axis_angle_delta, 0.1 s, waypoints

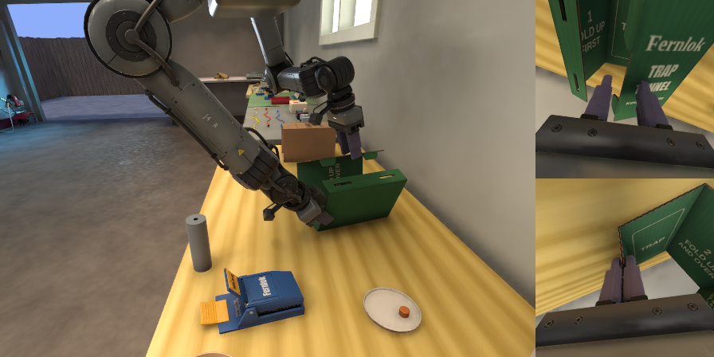R 146 -162 54, 68 28 -67, -8 95 31, 6. L 248 -77 197, 29 0 -96, -10 99 -3, 36. Base. Camera -129 -748 447, 19 89 -40, 98 -22 -3

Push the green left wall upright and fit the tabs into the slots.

right position: -0.1 1.5 0.2; rotation: -1.00 -0.08 0.01 15.1; gripper: 0.0
left position: 0.0 0.0 0.0; rotation: -0.98 -0.17 -0.03 0.2
base: 0.0 0.0 0.0
